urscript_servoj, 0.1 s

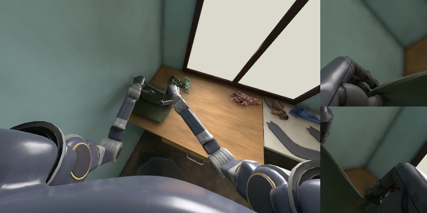R joints 13 22 -52 79 -17 -32 46, 594 24 937, 44 24 -87, 86 17 48, 2, tips 16 36 124, 22 52 126, 4 54 124, -12 47 122, -28 49 109. L joints 21 19 -28 77 -12 -31 19, 651 215 936, 48 8 -88, -88 -2 -48, 0, tips 19 -38 124, 22 -55 127, 2 -49 126, -13 -47 122, -28 -49 109. Torso joints 692. Base. Head 8 58. Camera 102 10 1538, 52 7 -85, 14 -99 0
servoj([0.2273, 0.3825, -0.9094, 1.3725, -0.2992, -0.5551, 0.8068]) # right
rq_move(249) # right
set_thumb([0.016, 0.036, 0.124]) # right
set_index([0.022, 0.052, 0.126]) # right
set_middle([0.004, 0.054, 0.124]) # right
set_ring([-0.012, 0.047, 0.122]) # right
set_little([-0.028, 0.049, 0.109]) # right
servoj([0.3677, 0.3394, -0.4970, 1.3464, -0.2037, -0.5331, 0.3284]) # left
rq_move(255) # left
set_thumb([0.019, -0.038, 0.124]) # left
set_index([0.022, -0.055, 0.127]) # left
set_middle([0.002, -0.049, 0.126]) # left
set_ring([-0.013, -0.047, 0.122]) # left
set_little([-0.028, -0.049, 0.109]) # left
set_torso([0.692])
set_base([0.000, 0.000, 0.0000])
set_head([0.1387, 1.0115])

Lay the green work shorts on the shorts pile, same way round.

servoj([0.2203, 0.3341, -0.8968, 1.3750, -0.3728, -0.5171, 0.8363]) # right
rq_move(255) # right
set_thumb([0.020, 0.071, 0.106]) # right
set_index([0.018, 0.027, 0.114]) # right
set_middle([0.005, 0.046, 0.120]) # right
set_ring([-0.012, 0.047, 0.121]) # right
set_little([-0.027, 0.049, 0.109]) # right
servoj([0.3891, 0.2895, -0.4924, 1.3605, -0.2148, -0.4758, 0.3187]) # left
set_thumb([0.020, -0.074, 0.105]) # left
set_index([0.019, -0.032, 0.115]) # left
set_middle([0.006, -0.036, 0.119]) # left
set_ring([-0.013, -0.047, 0.121]) # left
set_little([-0.027, -0.049, 0.109]) # left
set_base([0.000, 0.000, 0.0002])
set_head([0.1370, 1.0109])
